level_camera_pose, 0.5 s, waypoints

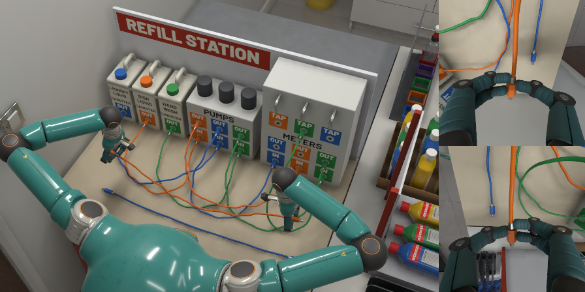R 176 1466 913, 16 99 6, 24 -10 97, 7, tips 0 -13 130, 12 9 130, -12 13 130. L -412 1465 1186, -13 98 14, -53 5 -85, 7, tips 0 14 129, 12 -9 131, -12 -14 131. Base. Camera 1623, -3 77 64, 100 3 0
R544866478516599506524490597007t500500500i500500500m500500500 L397866547487598514447505415007t500500500i500500500m500500500 B500500500

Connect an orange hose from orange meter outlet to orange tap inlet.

R544860486495594534475466591000t500526477i500479485m500475484 L431857550528593523430536438000t500474479i500524483m500524484
